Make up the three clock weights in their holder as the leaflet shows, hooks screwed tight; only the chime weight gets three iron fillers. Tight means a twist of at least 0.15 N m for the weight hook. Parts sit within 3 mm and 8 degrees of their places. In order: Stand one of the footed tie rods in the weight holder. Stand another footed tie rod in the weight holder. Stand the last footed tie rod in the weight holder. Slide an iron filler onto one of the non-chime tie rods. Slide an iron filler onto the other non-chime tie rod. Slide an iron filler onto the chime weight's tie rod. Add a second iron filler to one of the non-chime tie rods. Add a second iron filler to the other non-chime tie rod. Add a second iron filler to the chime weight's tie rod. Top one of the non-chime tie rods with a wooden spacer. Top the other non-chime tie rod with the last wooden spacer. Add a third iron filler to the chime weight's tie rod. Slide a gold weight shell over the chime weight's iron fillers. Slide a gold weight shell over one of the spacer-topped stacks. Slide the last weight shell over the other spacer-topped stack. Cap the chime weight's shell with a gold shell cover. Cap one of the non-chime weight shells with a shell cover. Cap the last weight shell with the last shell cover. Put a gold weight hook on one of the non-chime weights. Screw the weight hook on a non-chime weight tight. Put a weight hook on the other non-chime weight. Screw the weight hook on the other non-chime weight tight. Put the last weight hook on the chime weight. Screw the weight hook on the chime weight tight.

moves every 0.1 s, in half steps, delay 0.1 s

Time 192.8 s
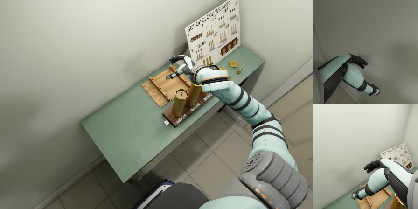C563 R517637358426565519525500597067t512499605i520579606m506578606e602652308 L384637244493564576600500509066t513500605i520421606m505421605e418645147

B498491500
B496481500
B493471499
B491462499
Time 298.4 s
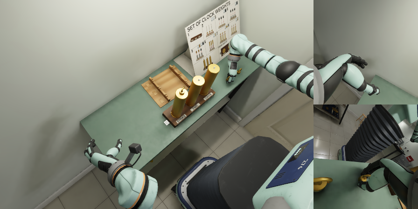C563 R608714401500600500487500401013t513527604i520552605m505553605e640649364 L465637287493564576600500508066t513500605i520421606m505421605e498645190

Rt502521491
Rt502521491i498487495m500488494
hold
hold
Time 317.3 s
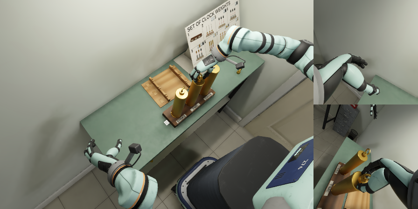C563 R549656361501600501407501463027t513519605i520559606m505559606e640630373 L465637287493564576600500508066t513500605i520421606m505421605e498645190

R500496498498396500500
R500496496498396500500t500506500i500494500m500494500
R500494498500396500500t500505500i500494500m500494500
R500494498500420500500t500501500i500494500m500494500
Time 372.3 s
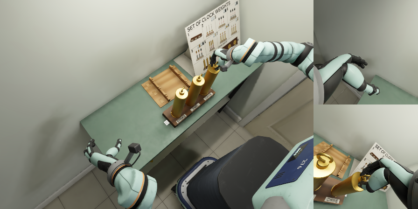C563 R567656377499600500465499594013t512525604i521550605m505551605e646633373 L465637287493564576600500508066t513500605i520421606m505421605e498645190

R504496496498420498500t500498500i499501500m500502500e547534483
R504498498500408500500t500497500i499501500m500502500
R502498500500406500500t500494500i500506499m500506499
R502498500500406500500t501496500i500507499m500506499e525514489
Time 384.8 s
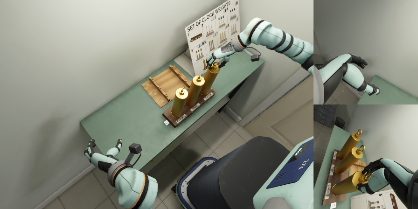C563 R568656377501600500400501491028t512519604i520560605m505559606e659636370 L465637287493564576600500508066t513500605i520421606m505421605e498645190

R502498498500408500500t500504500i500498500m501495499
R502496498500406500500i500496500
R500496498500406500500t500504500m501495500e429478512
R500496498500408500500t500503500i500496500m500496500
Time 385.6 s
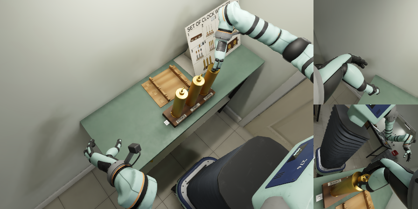C563 R568656377500600500472500404016t513525604i520552605m506553606e637628374 L465637287493564576600500508066t513500605i520421606m505421605e498645190

Ri500495500
R502498500t500501500i500499500m500499500
Rt501511497i499496498m499494498
Rt502520494i498492496m499490496
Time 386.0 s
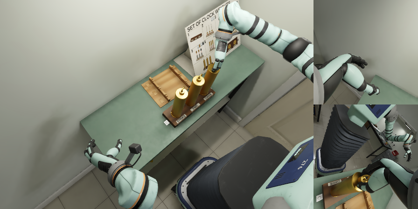C563 R568656377500600500472500404014t513524604i520550605m505552605e637628374 L465637287493564576600500508066t513500605i520421606m505421605e498645190

hold
R502496498500528500500t501515495
R502496498500566500500
R504496500500588500500i499493498m500493497e563536488
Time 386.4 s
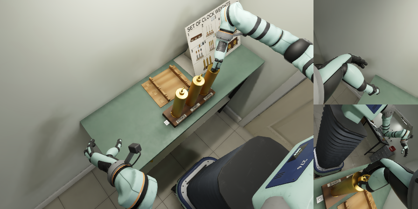C563 R568656377501600500456500410012t513526604i520549605m505551605e639629374 L465637287493564576600500508066t513500605i520421606m505421605e498645190

R504496500500592500500t501516494i499492497m500492496
R502496500500592500500t501519494i498490497m500490496
R502496500502594502500t502520492i498489496m499488495e557514487
R504496498502594502500t502521492
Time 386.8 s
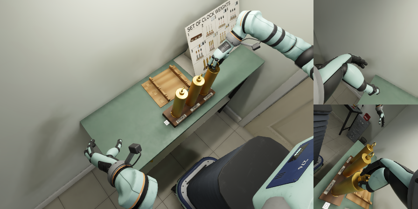C563 R568656377501600500405501469011t512527604i520549605m505551605e656635371 L465637287493564577600500508066t513500605i520421606m505421605e498645190

R504496498500592502500e532500494
R502496500500592500500t503520492
R502496500500592500500
R502496498500592500500e481490509
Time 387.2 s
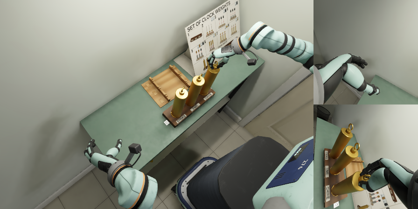C563 R568656377501600500408501538010t512527604i521549605m504551605e660634371 L465637287493564576600500508066t513500605i520421606m505421605e498645190

R502496498500592500500
R502496500500592500500
R504496500500592500500t503518493m500490495
R502496498502564500500t501508497i498495498m501496498
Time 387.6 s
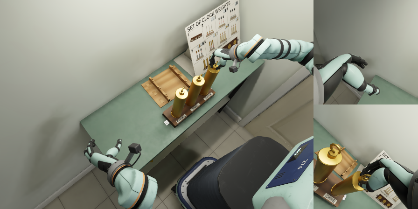C563 R568657377500600499448501585010t512527604i521549605m504550605e653631373 L465637287493564576600500508066t513500605i520421606m505421605e498645190

Rt499500500i500501500m500501500e476496503
R504496500498472500500t500499500m500502500
R506498498498424500500t500499500i500502500m500502500
R506498498500398500500t500499500i500502500m500502500
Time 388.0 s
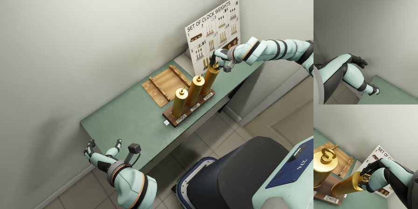C563 R568657377500600499449501586014t512525604i521551605m504552605e649630373 L465637287493564577600500508066t513500605i520421606m505421605e498645190

R504496500500390500500t500497500i500503500m500504500
R500496500500390502500t501495500i500506499m500506500e531516488
R500498500500392502500i499507499m501505500
R500498500500392502500i499505500
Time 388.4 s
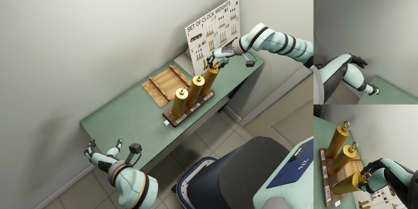C563 R568657377501600500401501510025t512521604i521558605m504558605e660634370 L465637287493564577600500508066t513500605i520421606m505421605e498645190

R500496500498392502500t500501501i499500501m501499500e460504506
R502496500498392502500t500504501i499497501m501495500
R500496498498392500500i499495500
R500496496500392500500t500505500i500494500m500495500
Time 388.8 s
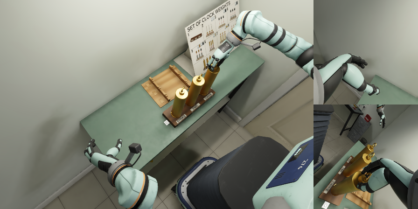C563 R568657377500600500419500441022t512523605i520558606m505556605e653634372 L465637287493564576600500508066t513500605i520421606m505421605e498645190

R500496496500392500500t500505500i500494500m500495500
R500496498500426500500t500505500i500494500m500495500
R500494500500470500500t500500499i500494500m500500499
R504496498t500500499m500501499
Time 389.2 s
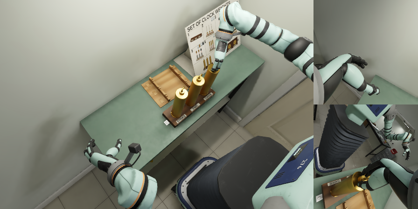C563 R568656377500600500471500404014t513525605i520551606m505552606e638627374 L465637287493564576600500508066t513500605i520421606m505421605e498645190

Rt500510497i499496498m500495498
Rt501519494i498494497m500491497
Rt501518495
Rt502519494i499493498m499491497
R500494498m499490496
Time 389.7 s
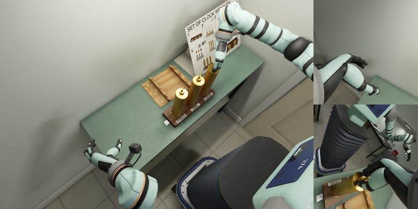C563 R568656377500600500471500404011t513527605i520550605m505552605e638627374 L465637287493564576600500508066t513500605i520421606m505421605e498645190

Ri499493497
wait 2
R500496496500540500500e522522495
R500496496500580500500
R502496498500590500500t501519493i498493498
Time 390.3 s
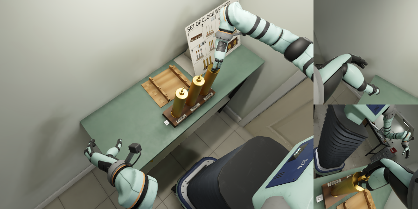C563 R568656377500600500459500409011t514527605i520549605m505552605e640629374 L465637287493564576600500508066t513500605i520421606m505421605e498645190

R502496498500592500500t501522491i498492497m499489495
R502496498500592500500t501524490i498490496m499487494e559516487
R500496500500592502500t502525489
R500496500500592502500t502524490
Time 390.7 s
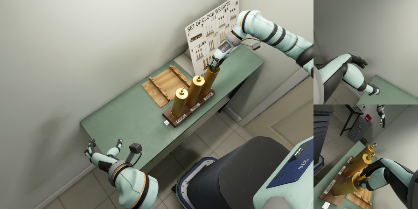C563 R568657377501600500406501466010t513528604i520549605m505552605e657634371 L465637287493564577600500508066t513500605i520421606m505421605e498645190

R502496498500592500500e526496497
R502496498500592500500
R500496500500592500500
R502496500500592500500e471490508
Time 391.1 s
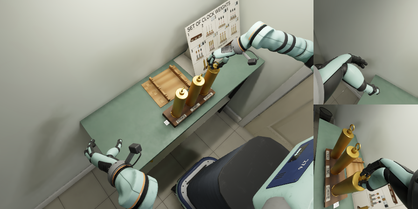C563 R568657377501600500404501528010t512528604i521549605m505552605e661633371 L465637287493564576600500508066t513500605i520421606m505421605e498645190

R502494498500592500500
R502494500500594500500
R502494500500588500500t502518493i498492497m500490495
R502494500502552500500t501506498i499497499m500496499
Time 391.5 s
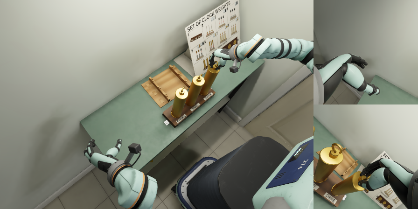C563 R568657377500600499453501588010t512528604i521549605m505552605e649628374 L465637287493564576600500508066t513500605i520421606m505421605e498645190

R502494498502510500500t500499500i500501500m500501500
R504496498498462500500t500499500i500502500m500502500
R504496498498424500500t500499500i500502500m500502500
R504496500500410502500t500498500i500502500m500502500e559528483
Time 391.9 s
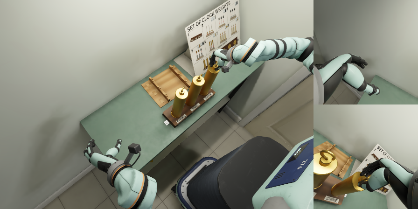C563 R568656377501600499447501585015t513525605i521552605m505554606e653629373 L465637287493564576600500508066t513500605i520421606m505421605e498645190

R504498500500406502500t500495500i500505500m500505500
R502498500500406500500t500493500i500507500
R500498500500406502500t500495500i499506500e516512493
R500498500498406502500t500498500i499503500m501501500
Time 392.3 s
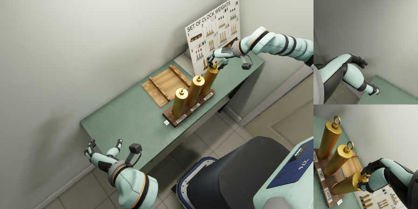C563 R568656377501600500408501538023t512521605i521556605m505558606e660632371 L465637287493564577600500508066t513500605i520421606m505421605e498645190

R502496500498406502500e478508501
R502496500498408502500
R500498498500408500500t500505500i500497500m500496500
R500498498500408500500t500507500i500495500m500494500
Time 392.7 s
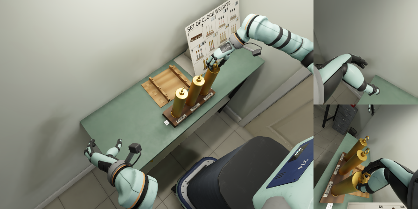C563 R568656377500600500406500467028t512519605i520559605m506559606e657633371 L465637287493564576600500508066t513500605i520421606m505421605e498645190

R500496498500408500500m500494500
R502496498500406500500t500506500i500495500m500494500e423478510
R502496498500414500500t500500499i500495500m500494499
R500496498502448498500i500495500m500499499
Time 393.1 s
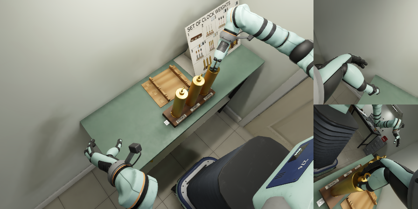C563 R568656377499600500451499413016t513525605i520554605m506553606e643629374 L465637287493564576600500508066t513500605i520421606m505421605e498645190

R502496498502482498500i500495500
R504496498t500506499i499498499m500497499
Rt501516496i499495498m499492497
hold
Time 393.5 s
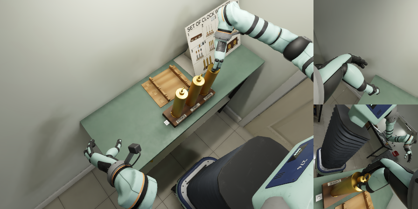C563 R568656377500600500473500404015t513523604i520550606m506551605e637627374 L465637287493564576600500508066t513500605i520421606m505421605e498645190

Rt502517495i499494498m499492497
R502496498500522500500t502517494m500491496
R502496498500560500500i498493497
R504496498500584500500
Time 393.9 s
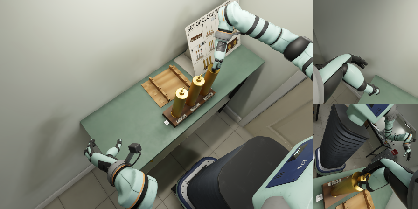C563 R568656377500600500460500409011t513526604i520550605m505550605e642629374 L465637287493564576600500508066t513500605i520421606m505421605e498645190

R504496496500592500500t502518494e567528488
R504496498500594500500t502520493i498491497m500490496
R502496498500594502500t503522491i498490496m500489495
R502496496500594502500t504523491m499488494e551504491
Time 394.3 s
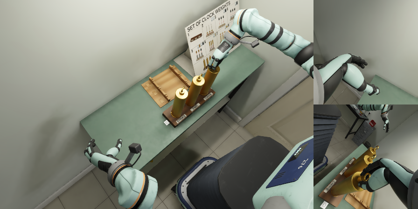C563 R568656377501600500410501457011t512527604i520550605m505551605e656633372 L465637287493564576600500508066t513500605i520421606m505421605e498645190

R502496496500594500500i498489496
R502496496500592500500e520492499
R502496498500592500500
R500496498500594500500
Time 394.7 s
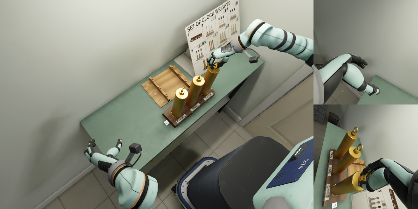C563 R568657377501600500404501526010t512528604i520550605m504550605e661631371 L465637287493564576600500508066t513500605i520421606m505421605e498645190

R500496498502594500500e463490512
R502496498502594502500
R502496498500594500500
R500494498500572500500t502511497i499494498m501494498
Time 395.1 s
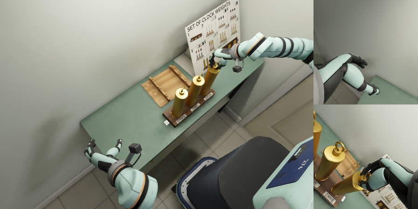C563 R568657377500600499445500584010t512528604i521551605m504550605e651628374 L465637287493564576600500508066t513500605i520421606m505421605e498645190

R500494498502532500500t499500500i500499500m500500501
R502496498502482500500t500499500i500501500m500501500
R502498498500432498500t501499500i500502500m499501499
R502496498498402500500t501499500i500502500m500502499
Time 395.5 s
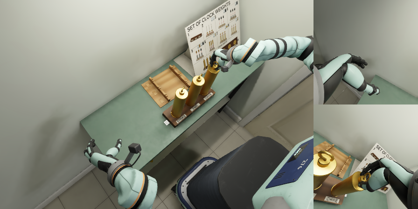C563 R568657377500600500459500591013t511526604i521551605m504551606e649627374 L465637287493564576600500508066t513500605i520421606m505421605e498645190

R502496498500392500500t500498500i500503500m500503500e559522483
R502498500502392502500t500493500i499506500m501507500
R502498500500394502500t500494500m502507500
R502498500498394500500t501496500m502504500e490510499
